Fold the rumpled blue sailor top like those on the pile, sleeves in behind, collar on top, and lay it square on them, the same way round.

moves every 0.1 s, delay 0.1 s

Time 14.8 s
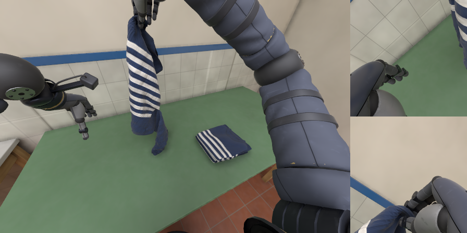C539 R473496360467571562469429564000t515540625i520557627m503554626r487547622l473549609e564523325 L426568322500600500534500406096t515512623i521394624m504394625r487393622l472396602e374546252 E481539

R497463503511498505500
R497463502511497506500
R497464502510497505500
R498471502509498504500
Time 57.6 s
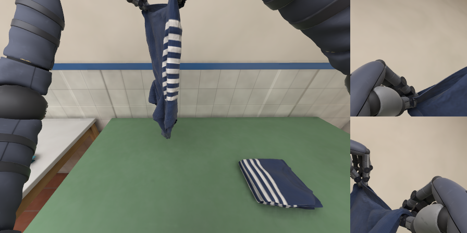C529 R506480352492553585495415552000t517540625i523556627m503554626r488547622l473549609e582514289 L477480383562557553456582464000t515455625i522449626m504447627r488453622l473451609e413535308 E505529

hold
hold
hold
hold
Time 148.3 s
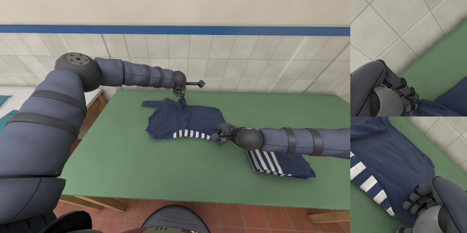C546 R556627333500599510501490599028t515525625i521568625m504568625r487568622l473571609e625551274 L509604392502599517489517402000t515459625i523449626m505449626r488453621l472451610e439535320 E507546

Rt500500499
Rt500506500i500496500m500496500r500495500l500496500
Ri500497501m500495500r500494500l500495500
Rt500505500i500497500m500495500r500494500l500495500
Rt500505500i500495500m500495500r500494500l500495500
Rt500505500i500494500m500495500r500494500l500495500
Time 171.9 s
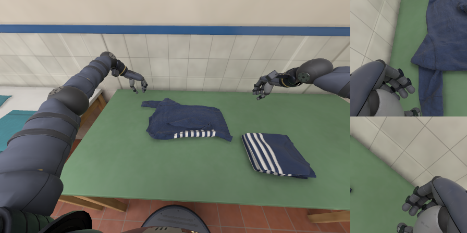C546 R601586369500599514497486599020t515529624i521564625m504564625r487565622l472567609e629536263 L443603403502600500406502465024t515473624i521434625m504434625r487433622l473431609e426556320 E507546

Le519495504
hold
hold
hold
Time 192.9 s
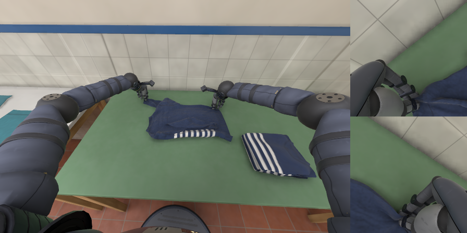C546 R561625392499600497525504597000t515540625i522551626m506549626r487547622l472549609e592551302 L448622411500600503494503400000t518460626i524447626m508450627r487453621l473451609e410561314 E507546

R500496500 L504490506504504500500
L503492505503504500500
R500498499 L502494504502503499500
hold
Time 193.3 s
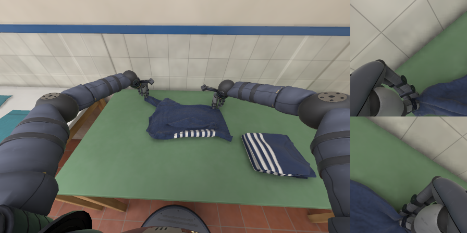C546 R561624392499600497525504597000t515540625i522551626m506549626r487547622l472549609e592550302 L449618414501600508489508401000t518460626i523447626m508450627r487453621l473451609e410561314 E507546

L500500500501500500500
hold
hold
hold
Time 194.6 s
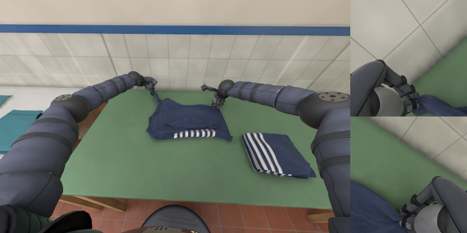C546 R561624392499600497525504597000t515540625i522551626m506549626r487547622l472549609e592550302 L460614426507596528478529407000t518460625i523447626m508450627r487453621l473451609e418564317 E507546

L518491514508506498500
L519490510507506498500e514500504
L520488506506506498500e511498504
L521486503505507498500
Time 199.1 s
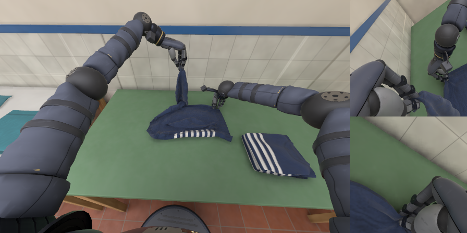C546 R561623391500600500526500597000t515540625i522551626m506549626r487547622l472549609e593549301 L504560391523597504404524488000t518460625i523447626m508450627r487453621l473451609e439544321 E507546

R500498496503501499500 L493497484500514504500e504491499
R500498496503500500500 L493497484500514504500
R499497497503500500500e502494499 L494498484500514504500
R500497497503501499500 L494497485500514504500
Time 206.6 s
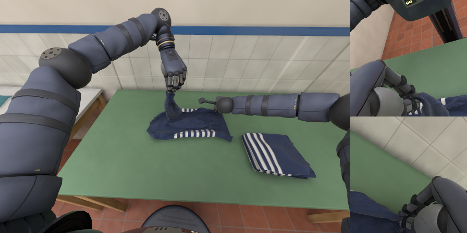C546 R561620380509596526531473591000t515540625i522551626m506549626r487547622l472549609e602545295 L494566347499600500454499589000t519460625i523447626m508450626r487453621l473451609e432533318 E507546

R501500497502501499500 L500507486500496499500
R501500497502501499500 L499507486500496500500
R501501498 L499507487499496500500e487499497
R501501497502500500500 L500507488499497500500
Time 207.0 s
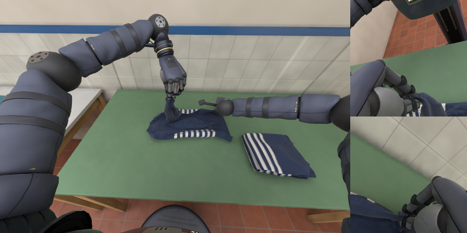C546 R562620379511595528531470590000t515540625i522551626m506549626r487547622l472549609e603545295 L494569341500600500449500586000t519460625i523447626m508450626r487453621l473451609e425534317 E507546

L500508488500498500500
R500500497502501499500 L500509488500498500500
R500500497 L499509489500498499500
R500501497 L499510489500498499500
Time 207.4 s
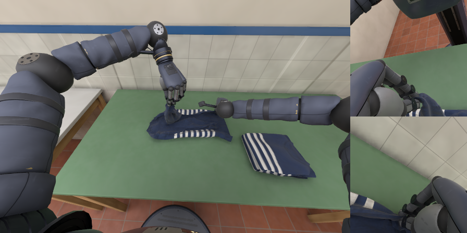C546 R562621378512594531532467589000t515540625i522551626m506549626r487547622l472549609e603546295 L494572337500600500446500584000t519460625i523447626m508450626r487453621l473451609e421534316 E507546

R501501498501500500500 L500510489500498500500
R501501498502500500500 L501509489
R501500497 L500509489500499500500
R501500497501501499500 L500510489500498500500
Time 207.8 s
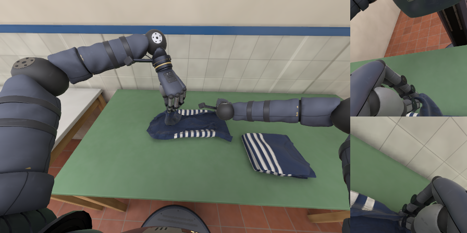C546 R562621377512594532532466588000t515540625i522551626m506549626r487547622l472549609e604546294 L494577331500600500444500583000t518460625i523447626m508450626r487453621l473451609e416537315 E507546

R500500498501501499500 L499510489500498500500
R499501498 L500508491
R500500498501500500500 L500505493499499500500
R501500499
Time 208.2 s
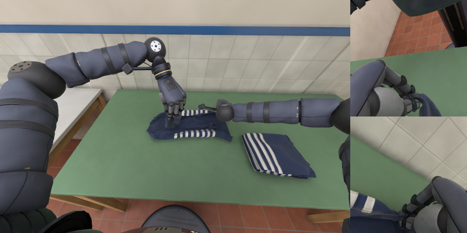C546 R562621376513593534532464588000t515540625i522551626m506549626r487547622l472549609e605547294 L494580327500600500442500582000t518460625i523447626m508450626r487453621l473451609e414539315 E507546

L500501499
L500500500e500496499
hold
hold
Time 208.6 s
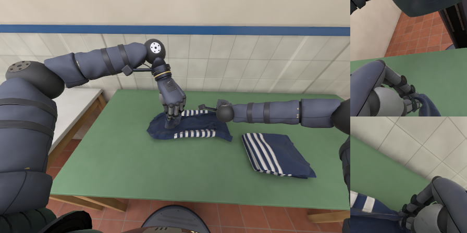C546 R562621376513593534532464588000t515540625i522551626m506549626r487547622l472549609e605547294 L494581327500600500442500581000t518460625i523447626m508450626r487453621l473451609e414538314 E507546

hold
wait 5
R500500499 L500502497
R500500498 L500504494
R500500497501499500500 L500506491
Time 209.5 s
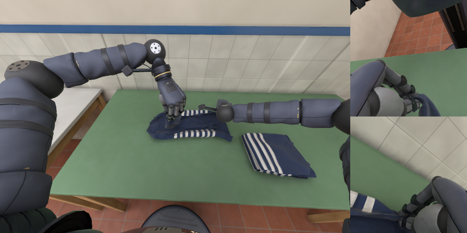C546 R562621376513593534532464588000t515540625i522551626m506549626r487547622l472549609e605547294 L494581326500600500442500581000t518460625i523447626m508450626r487453621l473451609e413538314 E507546

R501500496 L500508489
R501500495501499500500 L501509488
R500500496 L501509488501500500500
R500501496500499500500 L500509488
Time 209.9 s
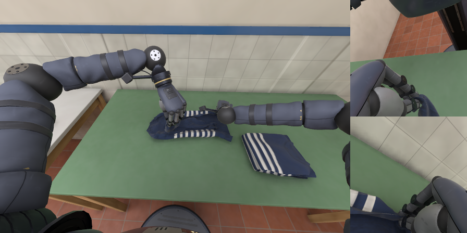C546 R562621374512593535531463588000t515540625i522551626m506549626r487547622l472549609e606547293 L495585321500600500442500582000t518460625i523447626m508450626r487453621l473451609e411540314 E507546

R500501496500498500500 L499510488
R500500496 L500510489
R500500496 L501510489
R501501496500499500500 L501510489e497501499
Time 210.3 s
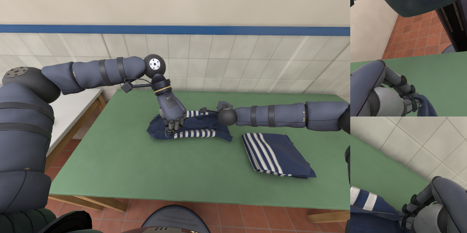C546 R562621372511593535529463588000t515540625i522551626m506549626r487547622l472549609e607547292 L495590316500600501442499581000t518460625i523447626m508450626r487453621l473451609e410542313 E507546

R501501496500498500500 L500511490e497502499
R500501495 L500510490e497503499
R500501496500499500500 L500510489e496505499
R500500497 L500508492e496503499
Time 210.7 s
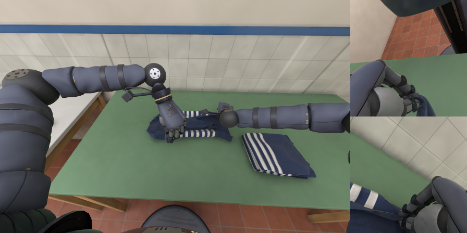C546 R562622371511593536527463589000t515540625i522551626m506549626r487547622l472549609e609547291 L495594312500600501442499581000t518460625i523447626m508450626r487453621l473451609e408543313 E507546

R501500498 L500506494e497501499
hold
hold
R499500500500499500500 L500500500
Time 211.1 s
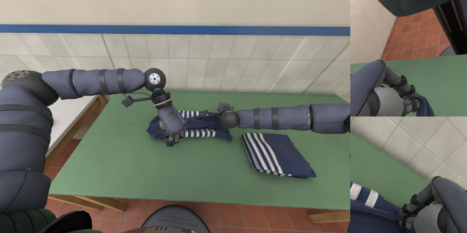C546 R563622370511593536527463589000t515540625i522551626m506549626r487547622l472549609e609547290 L495596310500600501442499581000t518460625i523447626m508450626r487453621l473451609e408543313 E507546

hold
hold
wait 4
R500500499 L500502498
L500505496500501500500
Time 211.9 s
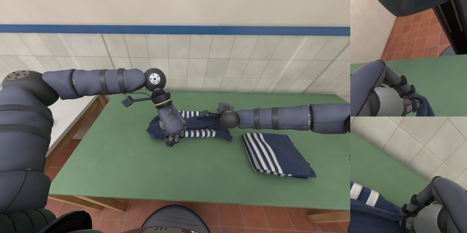C546 R562622370510593536526463589000t515540625i522551626m506549626r487547622l472549609e609547290 L495596310500600501442499581000t518460625i523447626m508450626r487453621l473451609e408543313 E507546

R500500499 L500508494500503500500
R499501499501500499500 L500510492500503500500
R499501498 L500511492500503500500
R499501498500499500500 L500511492499504500500
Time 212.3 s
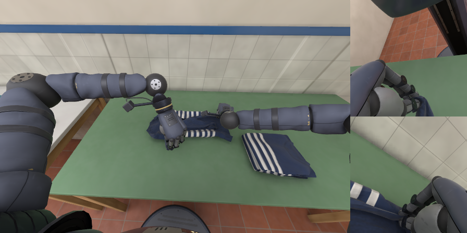C546 R562622369511593536526462589000t515540625i522551626m506549626r487547622l472549609e609547290 L495600307500600501445499584000t518460625i523447626m508450626r487453621l473451609e409545313 E507546

L500511492499504500500
R499501498500499500500 L500512492500503500500
R499501498 L500512492500503500500
L499512492500504500500e501502501
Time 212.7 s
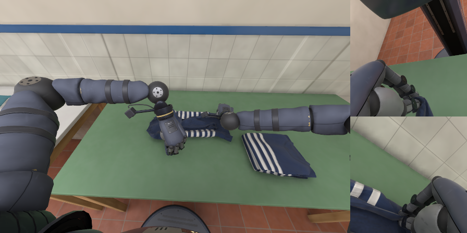C546 R562623369510593536525462589000t515540625i522551626m506549626r487547622l472549609e609547290 L495605304500600500449500586000t519460625i523447626m508450626r487453621l473451609e409548314 E507546

R500501499 L500512494500504499500
R499502499500499500500 L501512495500503500500
R499502499 L500513494500503500500
R500502499 L500513494500503500500
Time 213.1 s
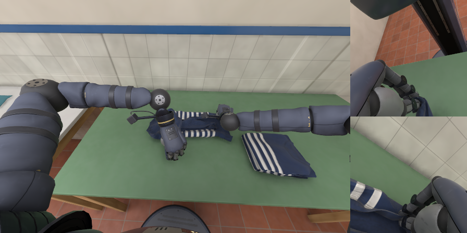C546 R562623368510593536524462589000t515540625i522551626m506549626r487547622l472549609e610548290 L495611301500600500455500589000t519460625i523447626m508450626r487453621l473451609e411550315 E507546

R499502499 L500512494500503500500
R499501499500499500500 L500512495500504500500
R499501499 L500510496500503500500
L500507497500502500500
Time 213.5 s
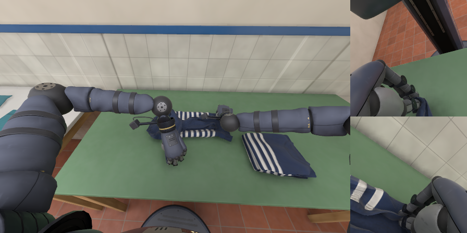C546 R561624368510593536523462590000t515540625i522551626m506549626r487547622l472549609e610548290 L495616299500600500459500591000t519460625i523447626m508450626r487453621l473451609e412554315 E507546

L500503498
L500501499
hold
hold
L500502500
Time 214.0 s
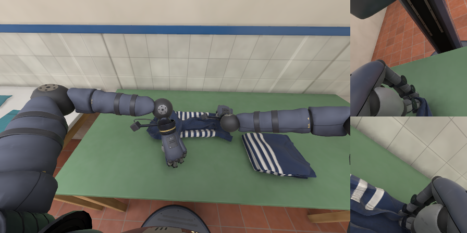C546 R561624368510593536523462590000t515540625i522551626m506549626r487547622l472549609e610548290 L495617298500600500460500592000t519460625i523447626m508450626r487453621l473451609e412554316 E507546

L500504500
L500507500
L500509501
L500510501e503501501
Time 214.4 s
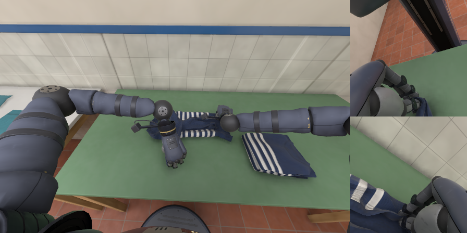C546 R561624368510593536523462590000t515540625i522551626m506549626r487547622l472549609e610548290 L495620298500600500460500592000t519460625i523447626m508450626r487453621l473451609e413556316 E507546

L500509501e504501501
L500507501
L500506500
R500500500
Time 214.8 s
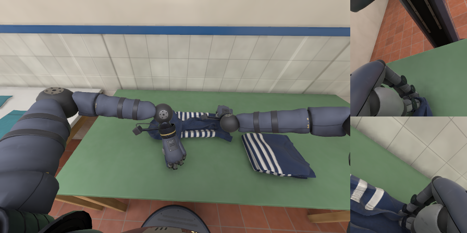C546 R561625368510593536523462590000t515540625i522551626m506549626r487547622l472549609e610549290 L495624299500600500460500592000t519460625i523447626m508450626r487453621l473451609e413557316 E507546

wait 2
Rt504535483i497481491 Lt501465483i496519492l499499500
Rt502523489i498491496m499497496r500505500l499505501 L500500500t499477490i497511495m496506496r500495501l498494501
Rt501503497i499504499m498509499r500510500l499512501 Lt498498497i499495500m496493499r499486501l500489501
Rt500489499i499513500m499515499r499517500l500515500 Lt497512499i499488499m498486500r499483501l500482500
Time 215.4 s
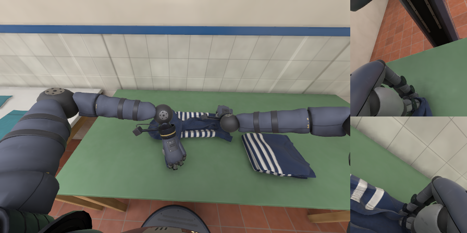C546 R561625368510593536523462590000t515541625i522552626m505550626r487549622l471551610e610549290 L495624299500600500460500592000t517459625i522446626m506450626r487450622l472448610e413557316 E507546

Rt500486500i499514500m499515500r500514501l501513500 Lt498515499i499488499m499481501r501487500l500485500
Rt500485501i499512499m500511500r501509500 Lt498515501i499489499m499487500r501492500l501492499
Rt500494500i500504499m500504500r501504500l501505500 Lt499506500i500496500m499495499l501496499
Rt500499500 Lt500501500
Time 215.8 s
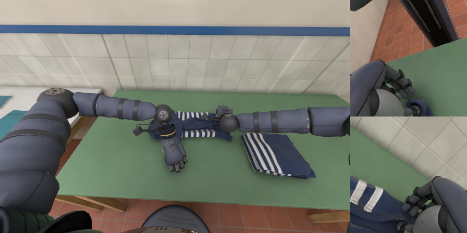C546 R561625368510593536523462590021t515529624i521565626m504565625r487564622l472566610e610549290 L495624299500600500460500592023t515472624i521434625m504433626r487435622l472433610e413557316 E507546

hold
Lm500501500
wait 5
R500497500 L501497499
R500493500 L501493499
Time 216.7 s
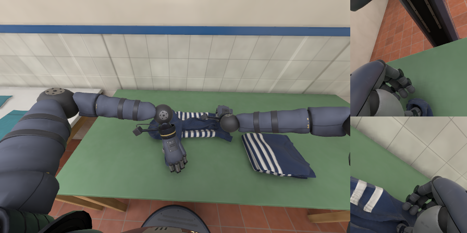C546 R561625368510593536523462590023t515528624i521566625m504566625r488566622l473568610e610548290 L495624299500600500460500592024t515473624i521433626m504434625r487433622l473431609e413557316 E507546

R500489500 L501489498
R500486500 L501486497
R500485500 L501485497
R500485499 L501485498501500501500
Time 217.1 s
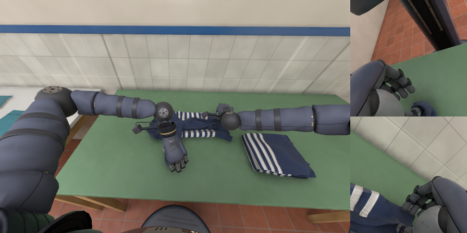C546 R561620368510593537523462590023t515528624i521566625m504566625r488566622l473568610e611545289 L496619298500600500460500592024t515473624i521433626m504434625r487433622l473431609e413555316 E507546

R499486498499499500500 L499485502500499501500
R499485497498497501500e503485494 L495485509500496500500
R498486494497494501500e506485491 L490486518500493500500e485490493
R497487492496493500500 L486486525500491500500e484490492
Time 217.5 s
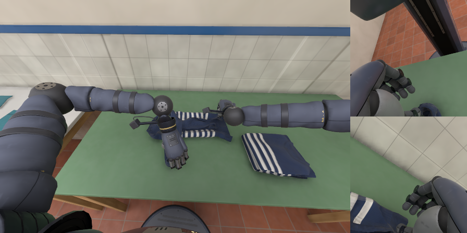C546 R561613367508593535521464591023t515528624i521566625m504566625r488566622l473568610e612540286 L494612300500600500456499590024t515473624i521433626m504434625r487433622l473431609e410551314 E507546

R497488491496492500500 L485486529500490500500
R497488490495491501500 L484486531500490500500
R497488490495491501500e511494486 L484486532500490500500
R496488490495491500500e511499487 L483486531500489500500
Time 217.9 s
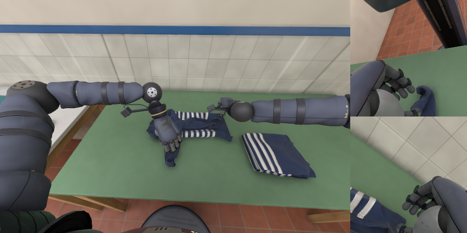C546 R559608363503596529509471595023t515528624i521566625m504566625r488566622l473568610e616536281 L488606313500600500443500582024t515473624i521433626m504434625r487433622l473431609e403549310 E507546

R497488490495491500500e509496488 L484486531501489500500
R497488490495491501500 L485488531500490500500
R495490488495490500500 L487492531500490500500
R493493486495489499500 L489497531500491501500e499497499
